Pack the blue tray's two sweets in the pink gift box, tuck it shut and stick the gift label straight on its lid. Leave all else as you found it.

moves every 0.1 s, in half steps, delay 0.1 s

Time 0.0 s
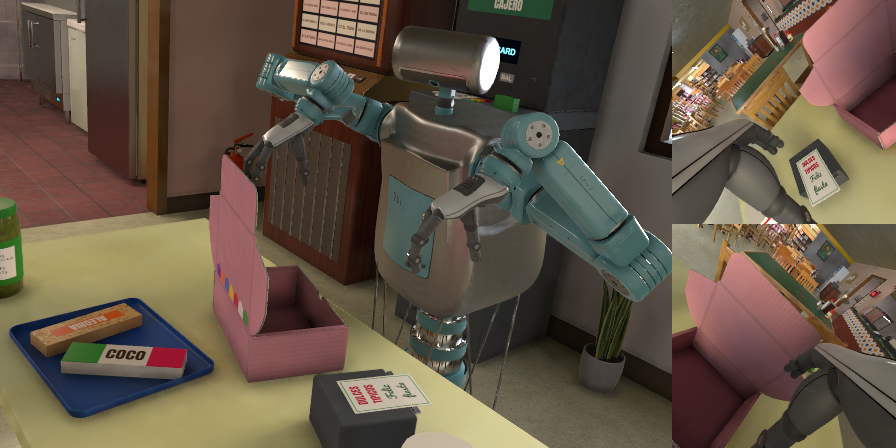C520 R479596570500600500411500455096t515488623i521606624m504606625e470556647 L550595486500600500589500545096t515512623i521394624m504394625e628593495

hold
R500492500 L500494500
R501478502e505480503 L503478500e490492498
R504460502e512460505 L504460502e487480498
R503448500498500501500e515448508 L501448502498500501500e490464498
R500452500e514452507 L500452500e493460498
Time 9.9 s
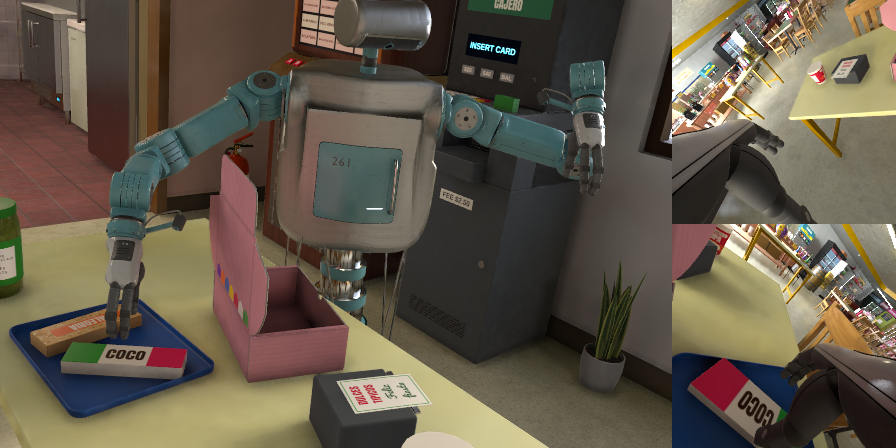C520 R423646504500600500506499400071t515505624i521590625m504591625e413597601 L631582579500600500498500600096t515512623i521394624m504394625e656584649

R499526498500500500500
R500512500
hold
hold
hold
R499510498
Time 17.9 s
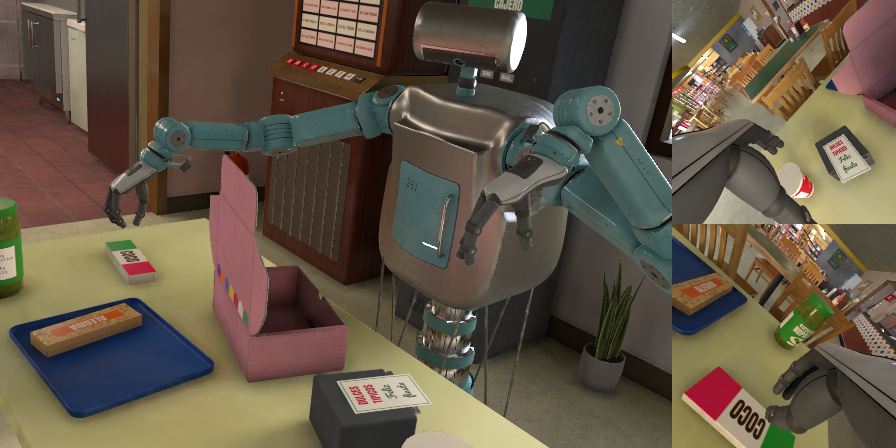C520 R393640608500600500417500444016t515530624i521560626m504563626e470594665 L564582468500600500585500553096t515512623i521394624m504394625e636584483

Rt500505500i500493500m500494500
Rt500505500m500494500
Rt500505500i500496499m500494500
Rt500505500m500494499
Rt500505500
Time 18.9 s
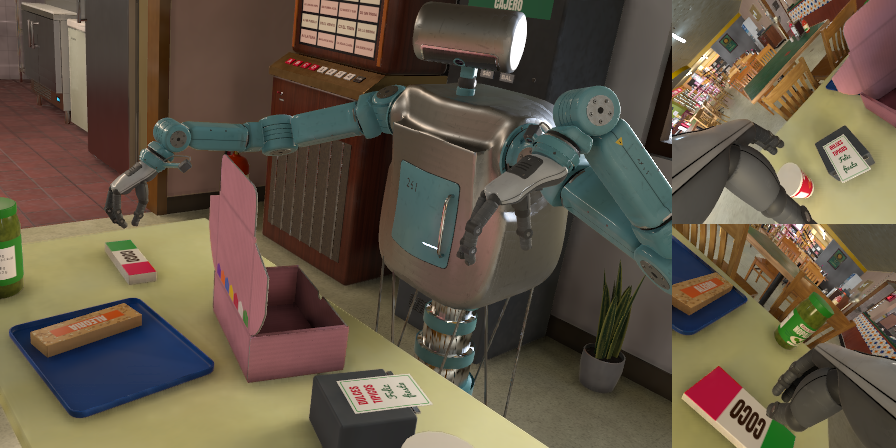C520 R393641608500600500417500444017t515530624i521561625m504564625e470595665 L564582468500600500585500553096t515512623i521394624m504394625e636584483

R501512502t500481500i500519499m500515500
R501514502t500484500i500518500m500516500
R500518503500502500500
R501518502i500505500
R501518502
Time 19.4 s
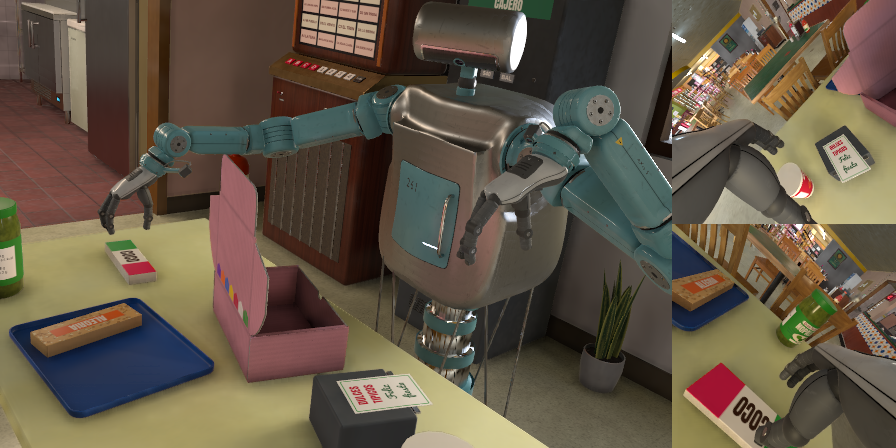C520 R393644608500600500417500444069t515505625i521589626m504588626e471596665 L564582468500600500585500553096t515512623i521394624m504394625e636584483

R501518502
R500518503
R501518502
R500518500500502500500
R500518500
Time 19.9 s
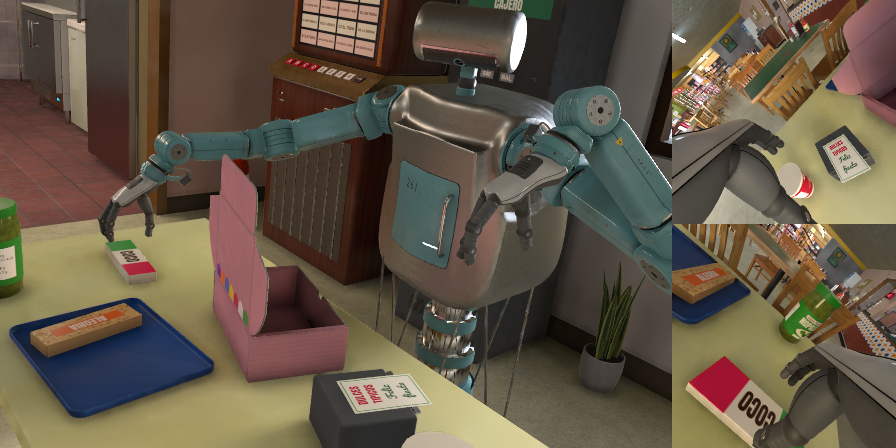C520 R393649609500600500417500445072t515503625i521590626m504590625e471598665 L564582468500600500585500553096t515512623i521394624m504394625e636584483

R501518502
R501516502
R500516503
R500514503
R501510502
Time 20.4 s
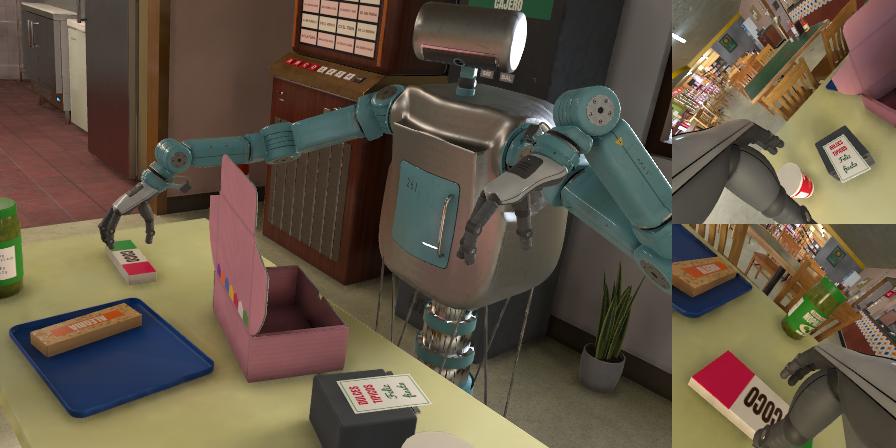C520 R393653609500600500416500446072t515503625i521590626m504590625e472599664 L564582468500600500585500553096t515512623i521394624m504394625e636584483

R500506500
R500506500
hold
hold
hold
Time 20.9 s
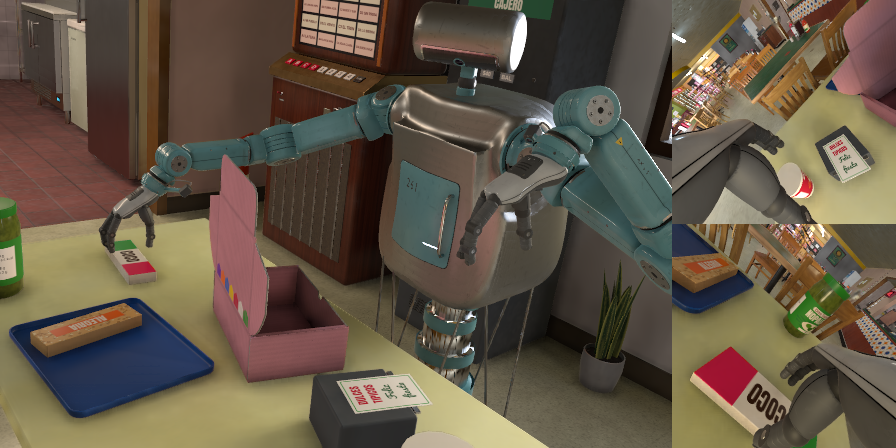C520 R393655609500600500416500446072t515503625i521590626m504590625e472600664 L564582468500600500585500553096t515512623i521394624m504394625e636584483

R500512500
R500524500
R500534500
R500536500
R500530500
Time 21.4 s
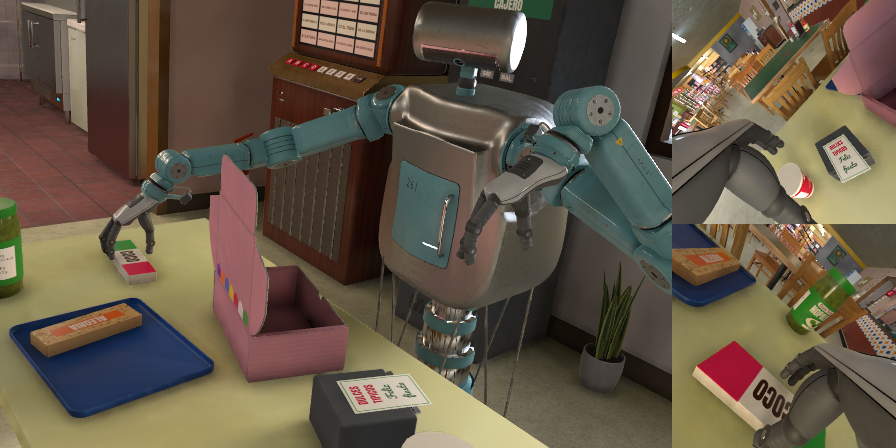C520 R393660609500600500416500445072t515503625i521590626m504590625e473602662 L564582468500600500585500553096t515512623i521394624m504394625e636584483

R500522500500502500500
hold
R500504500
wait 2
Rt500504500i500496500m500495500
hold
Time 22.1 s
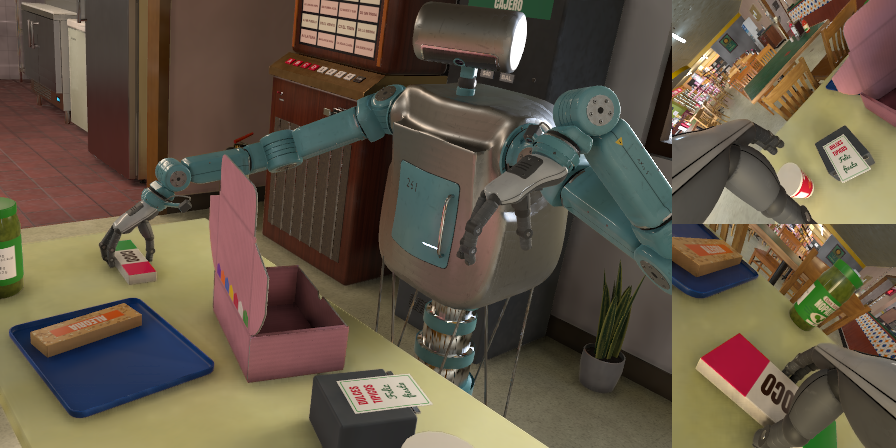C520 R393664609500600500416500446072t515503625i521590626m504590625e473603660 L564582468500600500585500553096t515512623i521394624m504394625e636584483

Rt500504500m500495500
Rt500504500i500496500m500495500
Rt500504500m500500499
Rt500504500i500496500m500501500
Rt500499500i500496500
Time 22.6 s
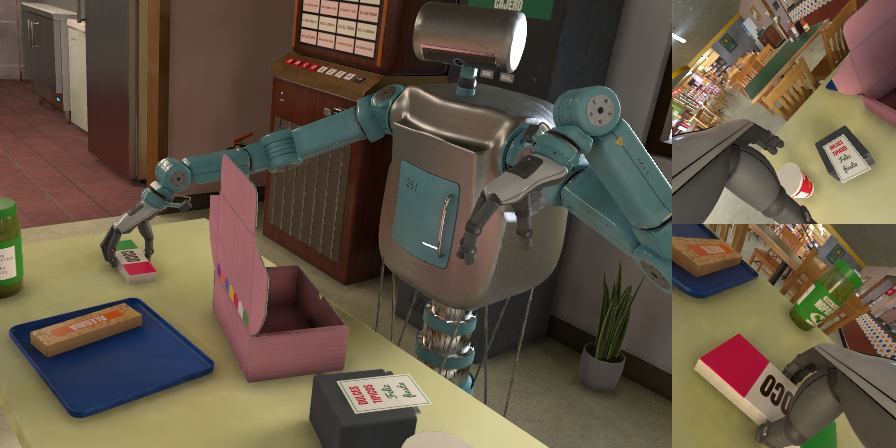C520 R393664609500600500416500446061t516509625i521584626m504585625e473603660 L564582468500600500585500553096t515512623i521394624m504394625e636584483

Rt500503500i500498500m500498500
Rt500509500i500495500m500496500
Rt500515499i500493499m500494499
R500496500i500492499
R500488500t501515498i500490499m500494499
R502474499m500493499
R506460500
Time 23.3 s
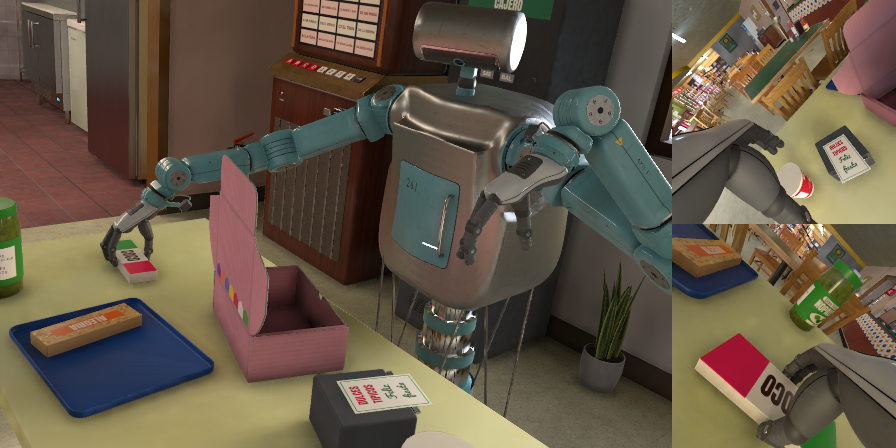C520 R393663609500600500416500446058t515511624i521583625m504583625e473603662 L564582468500600500585499553096t515512623i521394624m504394625e636584483

R517450501i499490499
R535446504
R559448507500502500500
R579450508500504500500e517484578
R593452509
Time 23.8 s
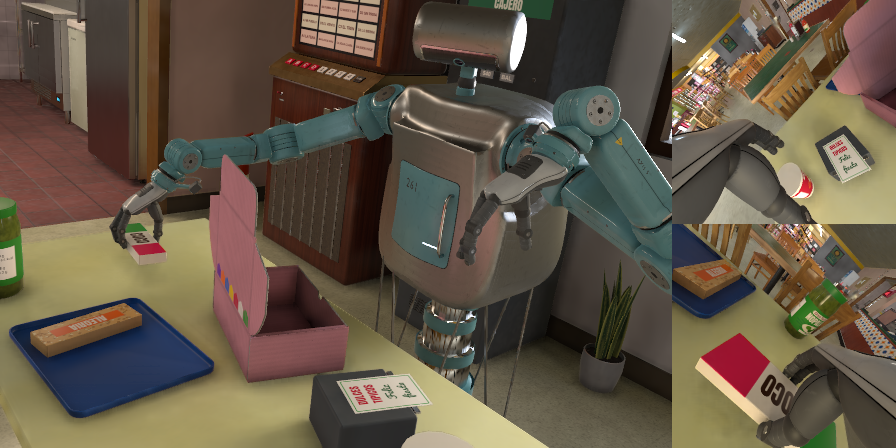C520 R403650610499600500415499447057t515510624i521582625m504583625e476600676 L564582468500600500585499553096t515512623i521394624m504394625e636584483

R599454510500504497500
R600456508500504497500
R600456508500504497500
R599454510
R599454510499504498500
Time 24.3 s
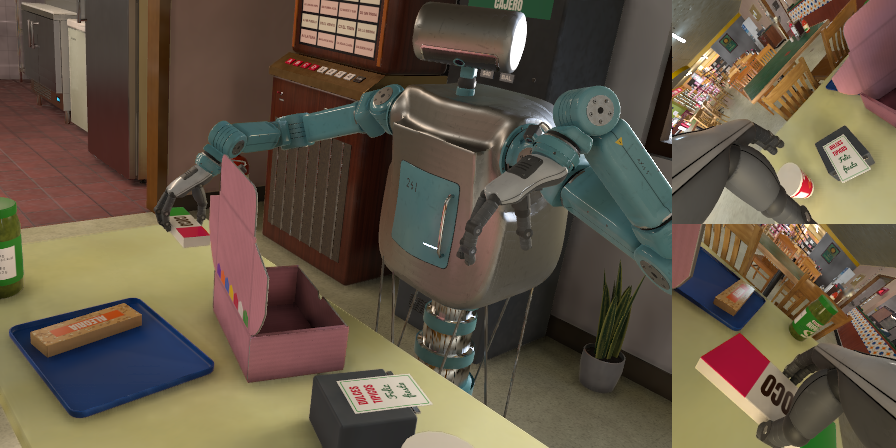C520 R426639612499600500413500450057t516510624i521582625m504583625e480595690 L564582468500600501585499553096t515512623i521394624m504394625e636584482

R597456505
R594462495502504499500
R584472477502504499500
R570484452500504497500
R559494430e470546423
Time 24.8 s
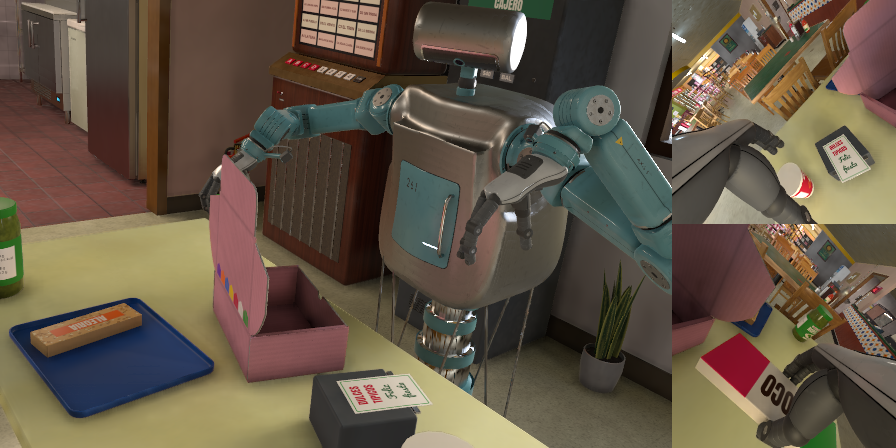C520 R450629612499600500412499453057t516510624i521582625m504583625e483591695 L564582468500600500585500553096t515512623i521394624m504394625e636584483

R550504411502504499500e466554397
R546510401500504500500e471554382
R547510398500504500500e480550377
R546510401e490538379
R546510401500502500500e498528382
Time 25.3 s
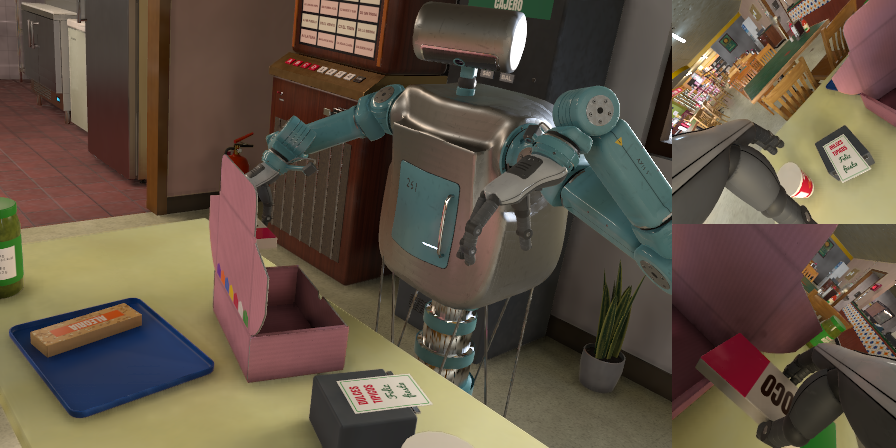C520 R464630589500600500410500456057t516510624i521582625m504583625e476604669 L564583468500600500585499553096t515512623i521394624m504394625e636584483

R544510401499504498500e505522384
R545510400499504498500e513516388
R545510400500504500500e519510391
R546510401e526504395
R545510408498502501500e523494405
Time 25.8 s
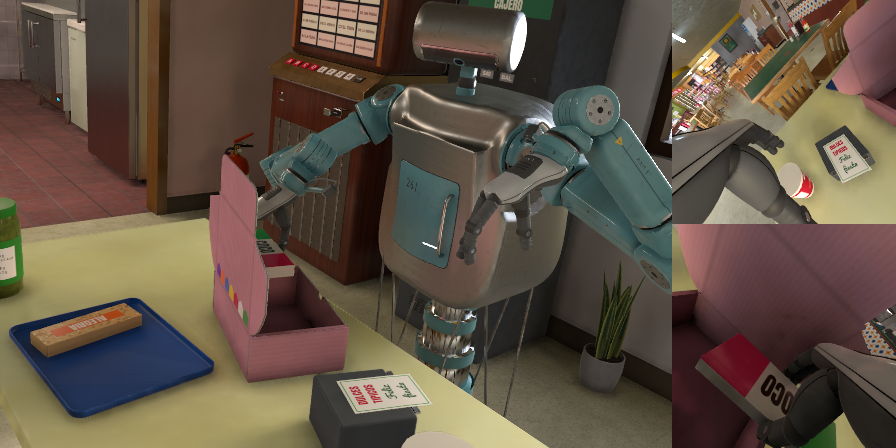C520 R477633560500600501409501459057t516510624i521582625m504583625e479610633 L564582468500600500585499553096t515512623i521394624m504394625e636584483

R540508415497504500500e516474417
R532506430e506464434
R522504452e500466455
R512502474500500500500e497476476
hold
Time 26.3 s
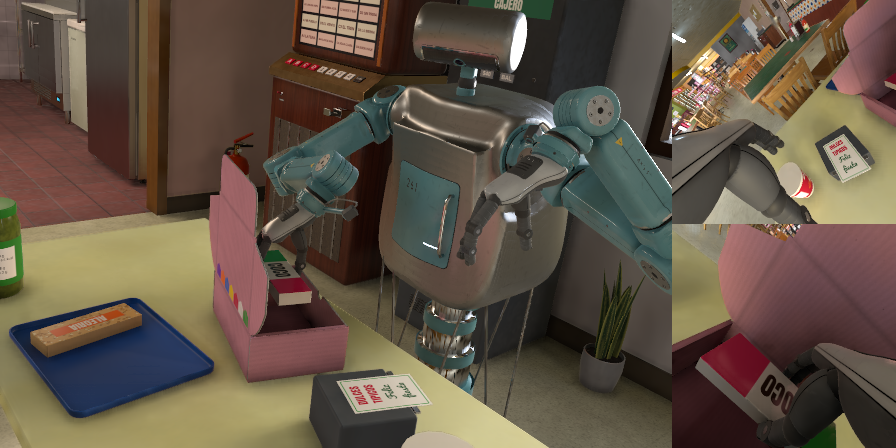C520 R485635542500600500408500461057t516510624i521582625m504583625e481603618 L564583468500600500585499553096t515512623i521394624m504394625e636584482

hold
R500500500
hold
R500502500
R500516500
R502534499
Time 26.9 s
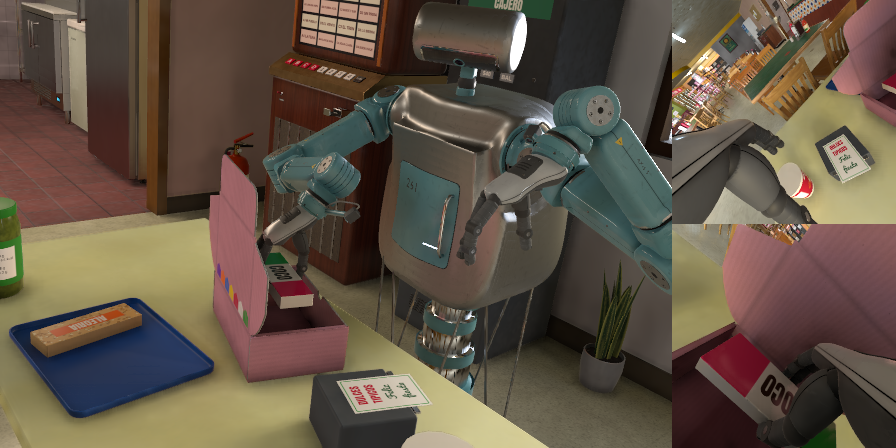C520 R485635542500600500408500461057t516510624i521582625m504583625e481602618 L564582468500600500585500553096t515512623i521394624m504394625e636584482

R502558499
R502576499
R500586500e515530514
R500582500e515526511
R500568500e514522509
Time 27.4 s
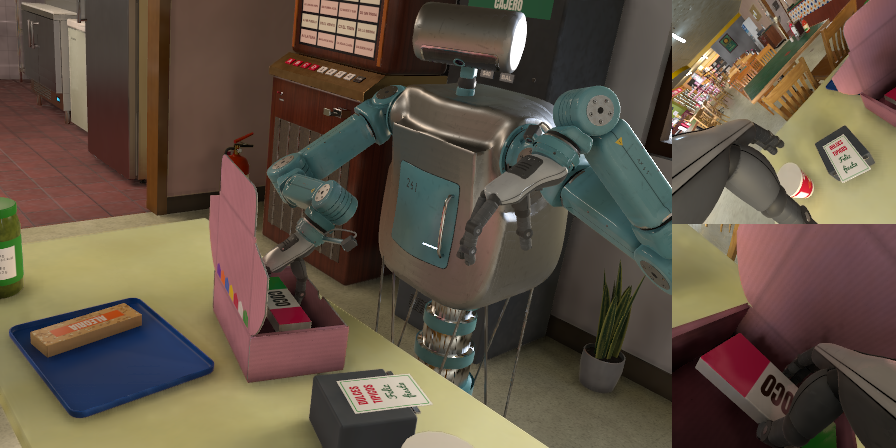C520 R485653541500600500408501461057t516510624i521582625m504583625e485610620 L564582468500600500585500553096t515512623i521394624m504394625e636584483

R501550502t499515499e511520506
R500530500e507512502
R500518500e504506502
hold
hold
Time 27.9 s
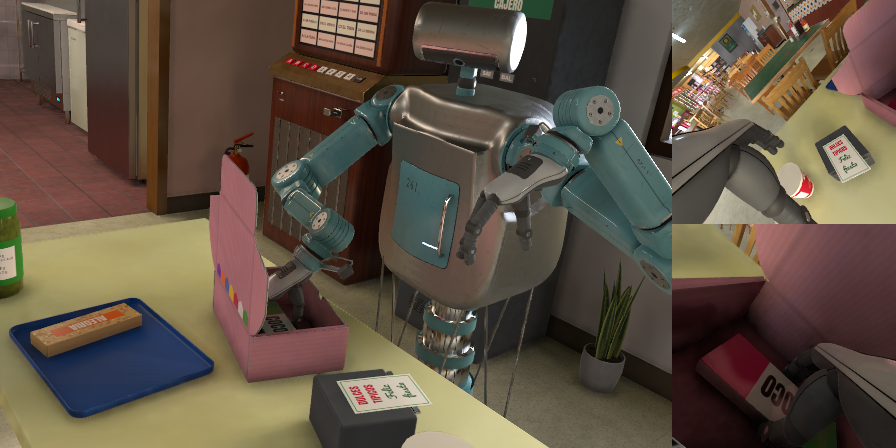C520 R485663541500600500408500461057t514510624i521582625m504583625e486613621 L564582468500600500585499553096t515512623i521394624m504394625e636584483

hold
R500500500t501508500i500496500m500497500
Rt501500500i500500501m500499500
Rt500499500i500501500m500501500
Rt500499500i500501500m500502500
Rt499499500i500502500m500503500
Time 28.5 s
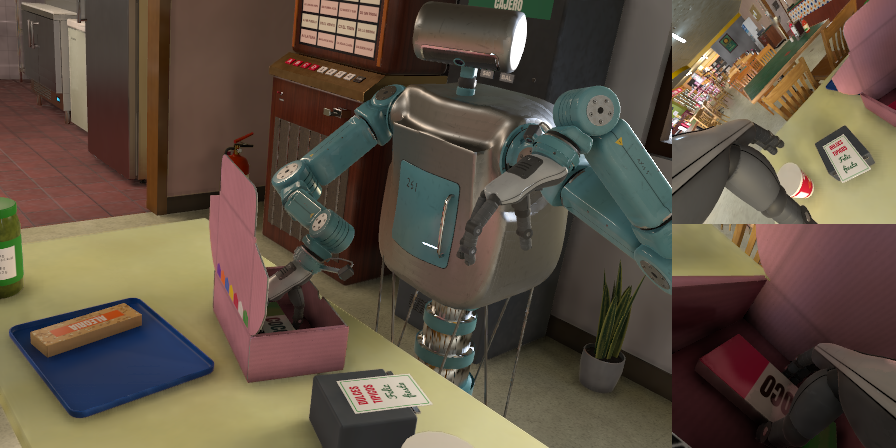C520 R485663541500600500408500461061t515508624i521584626m504584625e486613621 L564582468500600500585500553096t515512623i521394624m504394625e636584483

Rt499498500i500503500m500503500
Rt500494500i500506500m500506500
Rt500495500
Rt501497500
hold
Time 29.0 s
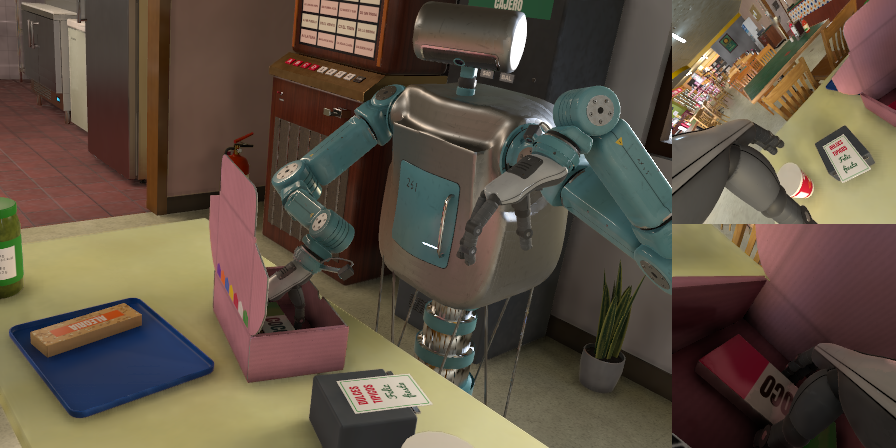C520 R485663541500600500408500461073t515503625i521590626m504591625e486613621 L564582468500600500585500553096t515512623i521394624m504394625e636584483

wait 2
R500494500
R500484500
R500464500
R500444500
R497428503
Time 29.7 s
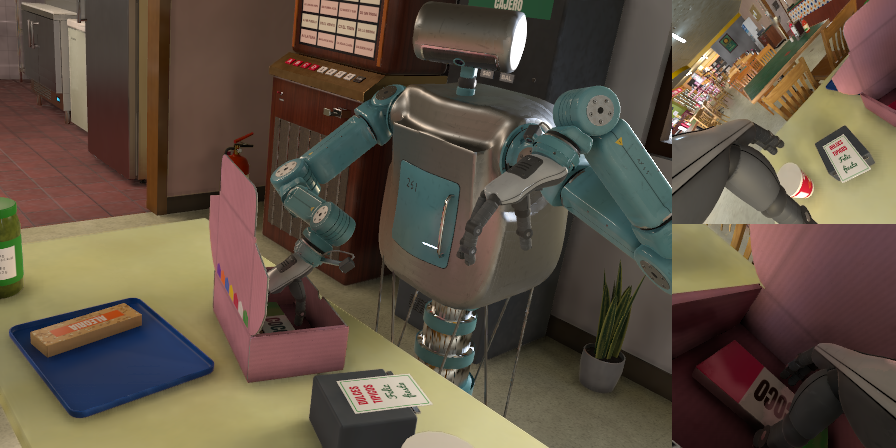C520 R485658541500600500408500461073t515503625i521590626m504591625e486612621 L564582468500600500585500553096t515512623i521394624m504394625e636584483

R495418507e478466496
R492422521501494502500
R483436541501488502500
R472452565504484502500
R462466584504478502500
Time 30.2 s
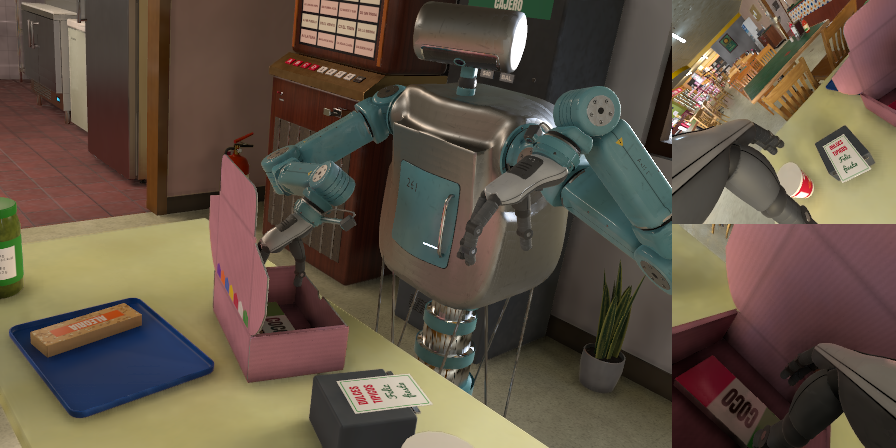C520 R483639548499600500410500456073t515503625i521590626m504591625e479605624 L564582468500600501585500553096t515512623i521394624m504394625e636584483

R457472593504474502500e459474608
R458476598504474502500e465470618
R458474598505474503500e476466622
R456476599505474503500e487464625
R456474599504474502500e500458628
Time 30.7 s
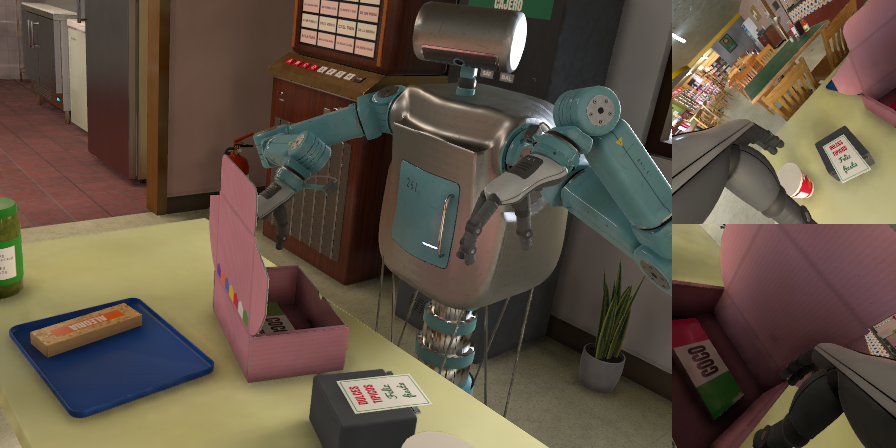C520 R472632572496600504423499437073t515503625i521590626m504591625e470598652 L564582468500600501585500553096t515512623i521394624m504394625e636584483

R458476601504474502500e512454630
R455478598505474503500e524450625
R451484593505476503500e533448617
R442494585503476503500
R431508576503474503500
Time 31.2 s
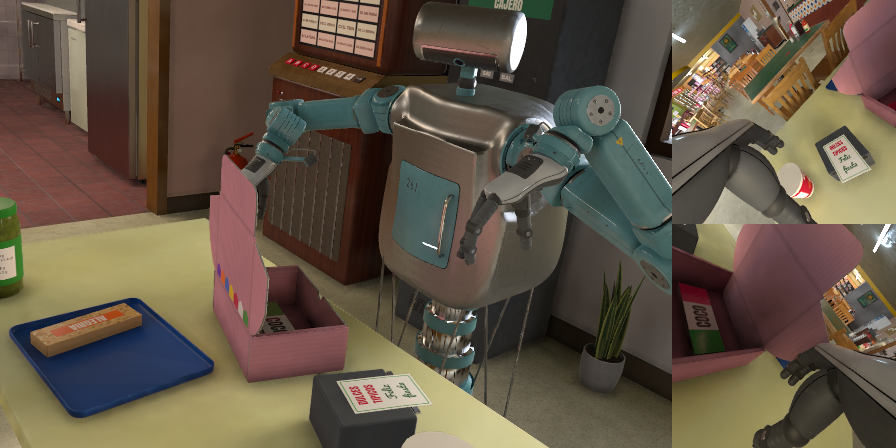C520 R460626598492600506440500420073t515503625i521590626m504591625e474586685 L564582468500600501585500553096t515512623i521394624m504394625e636584483

R423522567503474503500
R417532560502474506500
R413538555502474506500
R410540555502474506500
R410540555502472506500
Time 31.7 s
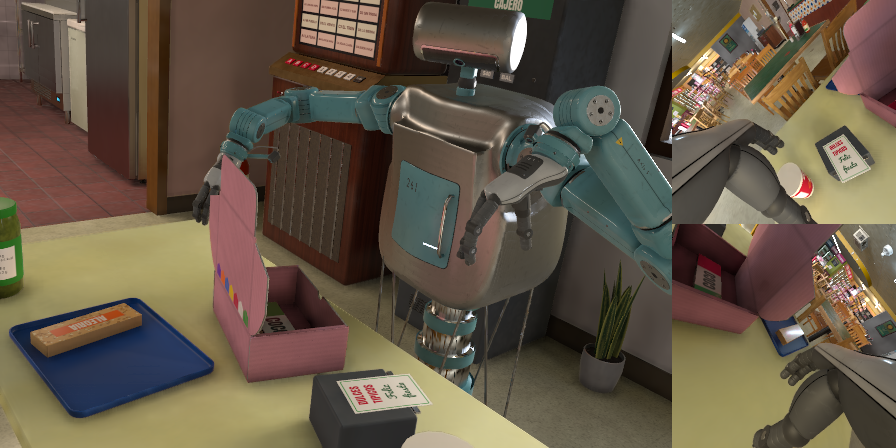C520 R439633615488599505460500408073t515503625i521590626m504591625e483579700 L564582468500600500585500553096t515512623i521394624m504394625e636584482

R413540555502472506500
R414540554502472506500
R411540554502474506500
R414538551501474504500
R420536548501476504500
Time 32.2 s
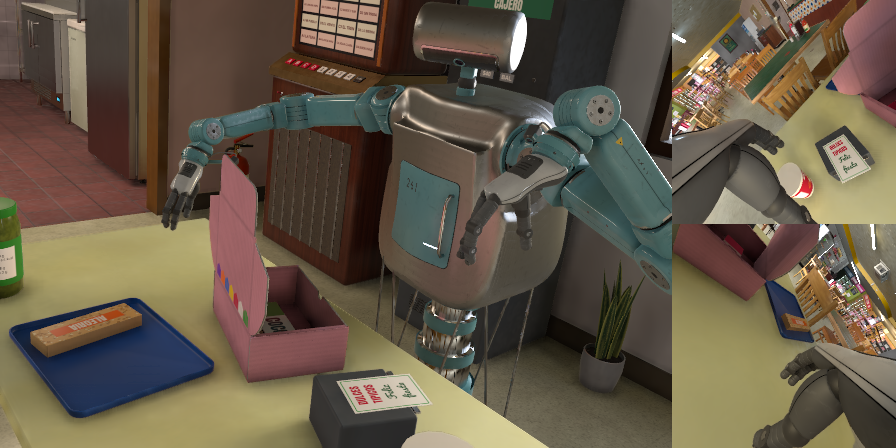C520 R415644629483598503483500401073t515503625i521590626m504591625e481583696 L564582468500600500585500553096t515512623i521394624m504394625e636584482

R435528541500480506500
R456520528501486504500
R476512518
R491504508503498503500
R497500503
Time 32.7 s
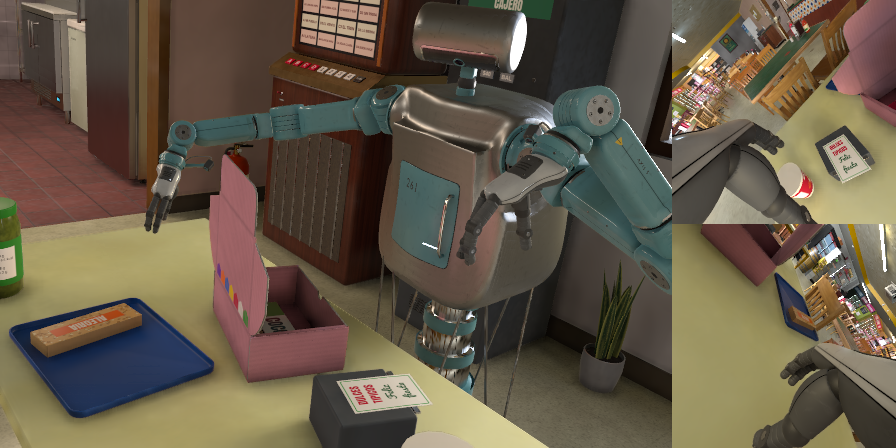C520 R403649636480598500496500400073t515503625i521590626m504591625e475589685 L564582468500600500585500553096t515512623i521394624m504394625e636584482

hold
hold
hold
B500497505
B499492515
B498486526
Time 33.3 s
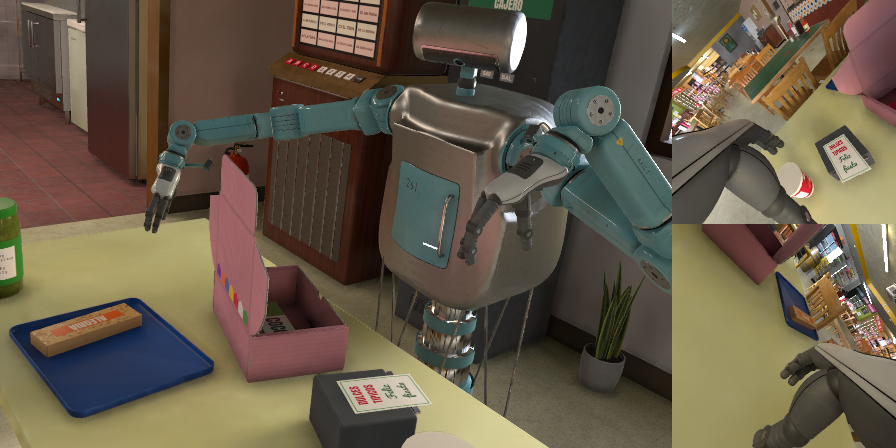C520 R402649636479598501497500400073t515503625i521590626m504591625e475589685 L565582468500600501585499553096t515512623i521394624m504394625e637584483

B498480536
B497475545
B497471553
B497467561
B497464567
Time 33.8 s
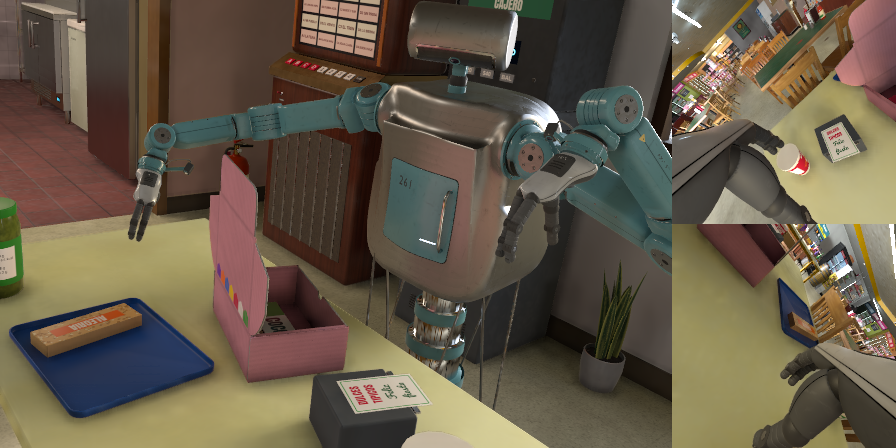C520 R395649619479598498511500401073t515503625i521590626m504591625e459589678 L580582477500600501576500565096t515512623i521394624m504394625e649584502

B497461572
B497459576
B497457578
B497457578
B497458578
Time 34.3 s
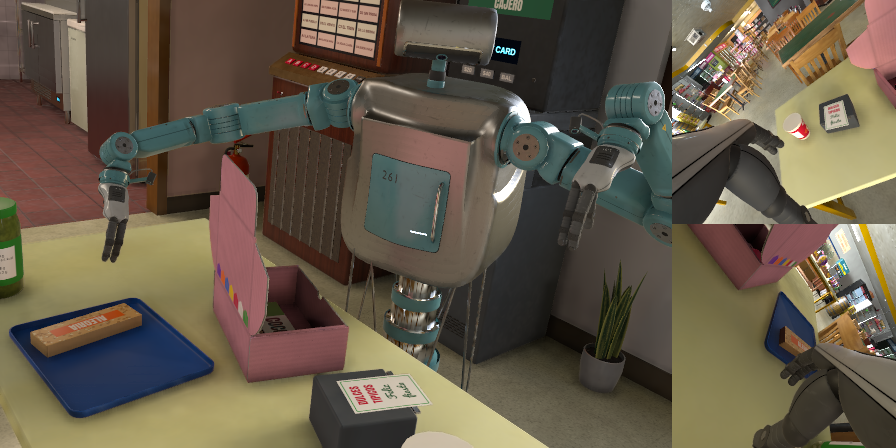C520 R388649584481598492538500408073t515503625i521590626m504591625e434589659 L605582500500600500555500584096t515512623i521394624m504394625e665584543

B497459576
B497461572
B497464566
B498468560
B498471553
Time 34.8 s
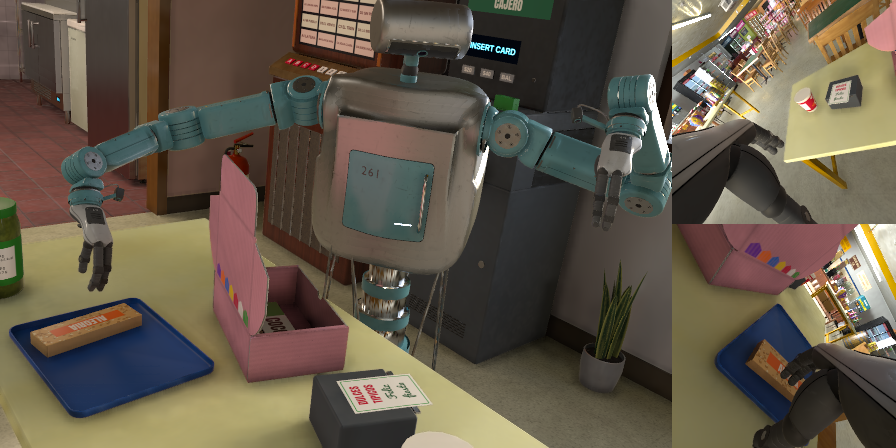C520 R391649549484598487563500422073t515503625i521590626m504591625e414589633 L623582528500600500529500596096t515512623i521394624m504394625e669584586

B498476545
B498481535
B498487525
B499492515
hold
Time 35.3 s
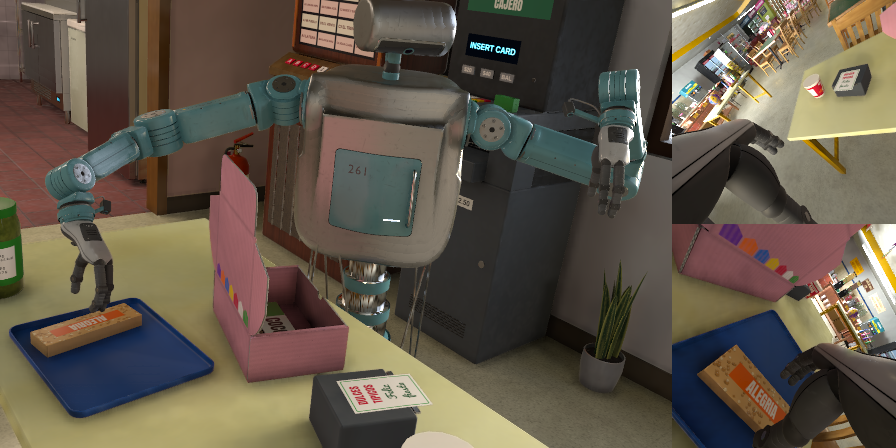C520 R397649530486598485574500433073t515503625i521590626m504591625e407589616 L630582546500600500514500599096t515512623i521394624m504394625e665584610

hold
hold
hold
hold
R502512499i500501500
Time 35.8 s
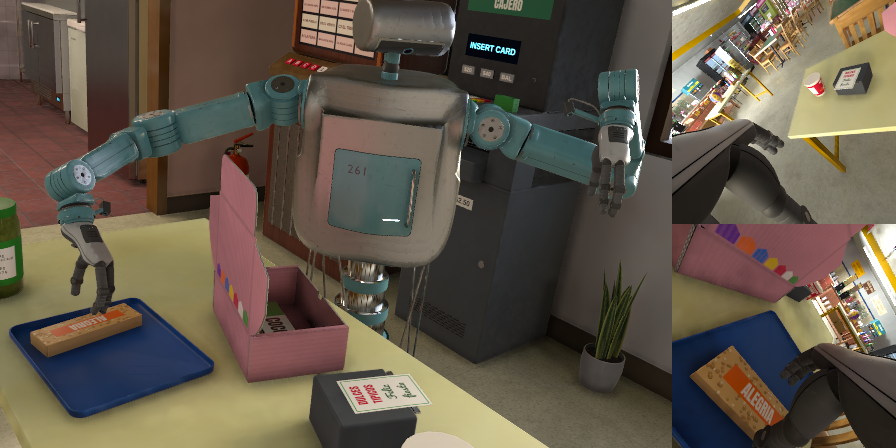C520 R398649528486598485575500434073t515503625i521590626m504591625e407589615 L630582547500600501513500599096t515512623i521394624m504394625e665584612

R500524497
R502538496
R503546495
R502546496500498500500
R500536497
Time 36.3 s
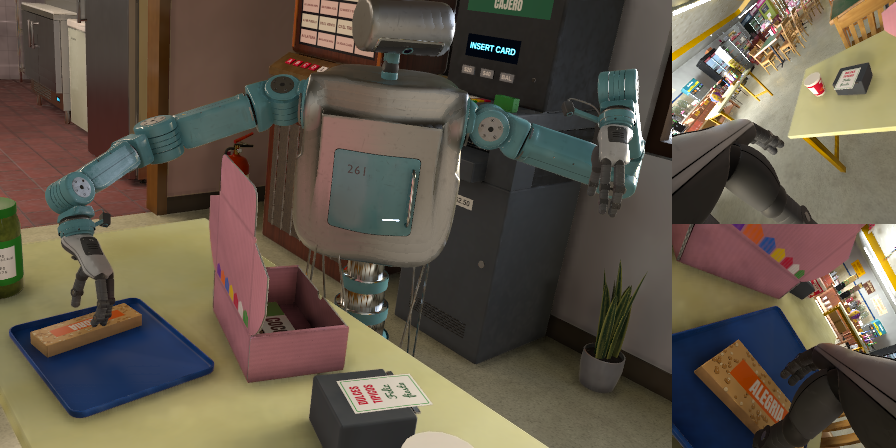C520 R398657528486598485575500434073t515503624i521591626m504591625e409593613 L630582547500600501513500599096t515512623i521394624m504394625e665584612

R500524500
R500516500
R500508500
hold
hold
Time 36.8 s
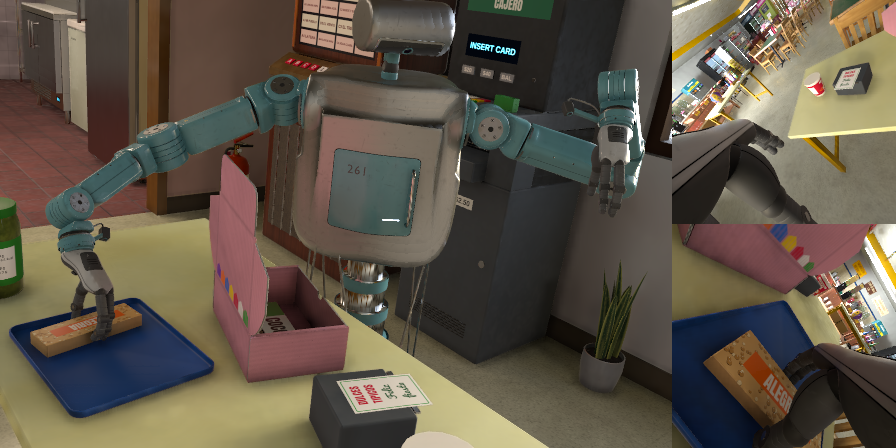C520 R398663527486598484575500434073t515503624i521591626m504591625e411596610 L630582547500600500513500599096t515512623i521394624m504394625e665584612

hold
Rt500505500i500496500m500495500
hold
R500500500i500496500m500495500
Rt500504500i500496500m500495500
Rt500504500i500496500m500495500
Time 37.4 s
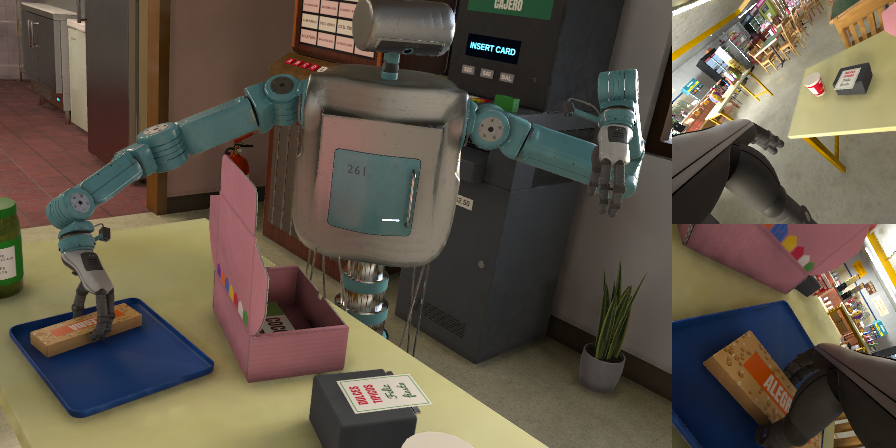C520 R398663527486598484575500434064t515507624i521587626m504586625e411596611 L630582547500600501513500599096t515512623i521394624m504394625e665584612

Rt500504500i500496500m500495500
Rt500499500i500496500m501500500
Rt500501500i501500500m501500500
Rt500507500i500498500m500498500
Rt500513499i500494499m500495499
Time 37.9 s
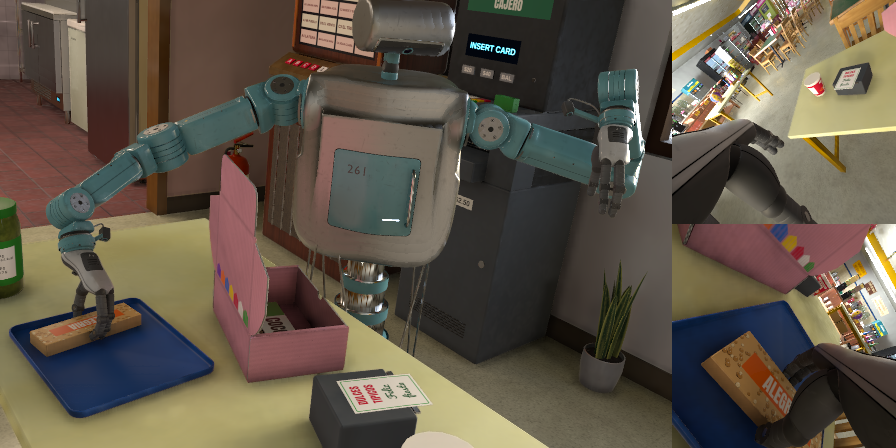C520 R398663527486598484575500434061t515508624i521583626m504584626e411596611 L630582547500600501513500599096t515512623i521394624m504394625e665584612

Rt501516499i499491499m500494499
hold
R500496500t501516499i500490500m500493499
R500488500
R500472500i500490499
R500456500
R498442501
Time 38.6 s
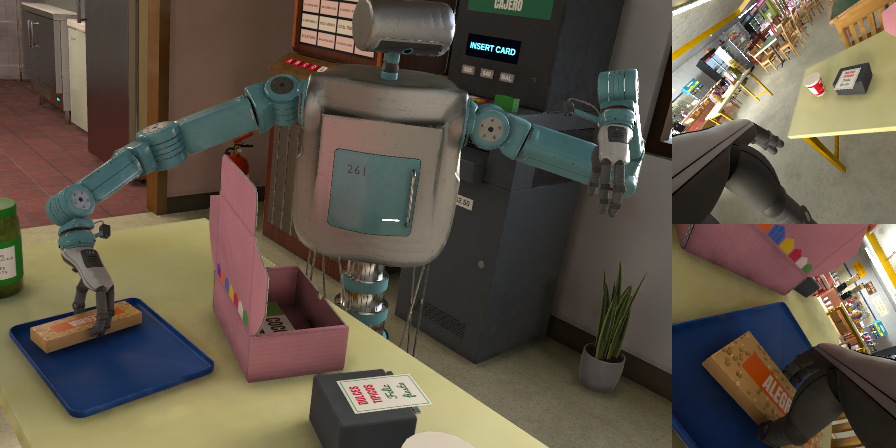C520 R398660527486598484575500434057t516510625i521582626m504582625e410594611 L630582547500600501513499599096t515512623i521394624m504394625e665584612

R500436500
R500442500
R500458500
R500476500
R500490500
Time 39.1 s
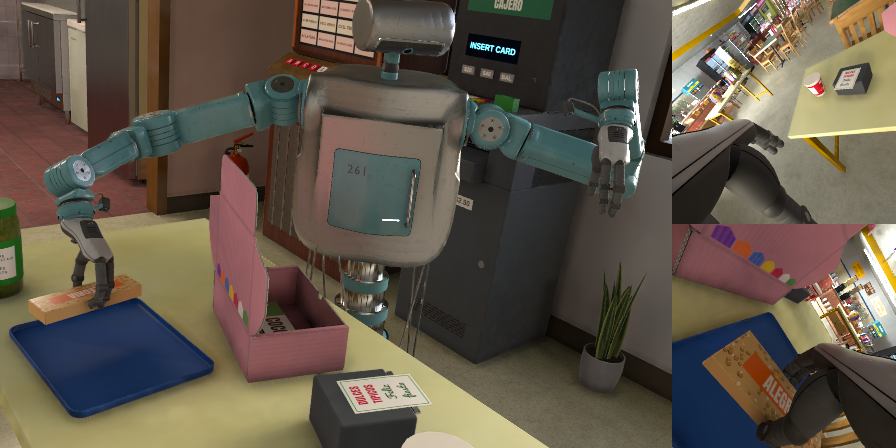C520 R398646527486598484575500434057t516510625i521582625m504582625e407589615 L630582547500600501513500599096t515512623i521394624m504394625e665584612

hold
hold
hold
R500494500 L500494500
R500478500e508498501 L500480503e497486497
R500460500e517494498 L500462503e497472497
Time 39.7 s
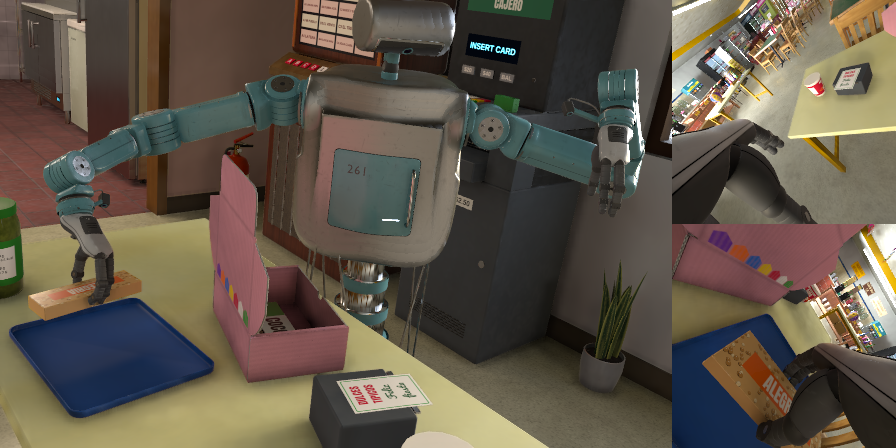C520 R398644527486598485575500434057t516510625i521582625m504582625e407588615 L630582547500600501513499599096t515512623i521394624m504394625e665583611

R500450503e521488497 L501450502e497456500
R498450501e522484494 L501450502e500448503
R499456498e522482492 L499454498e501452504
R502468499e523484490 L500466497e498462504
R502484499e523488490 L500480497e497480503
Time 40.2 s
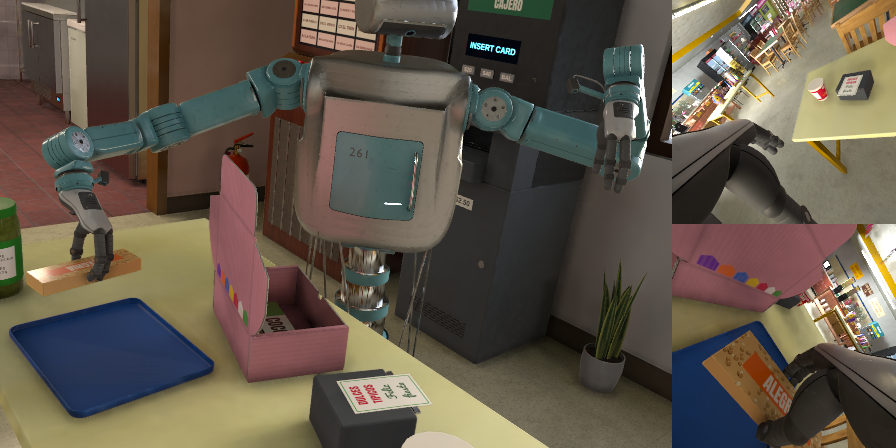C520 R398631527486598484575500434057t516510625i521582625m504582625e412584613 L630569547500600501513500599096t515512623i521394624m504394625e665570612

R500496500e516498491
L499502498
hold
hold
hold
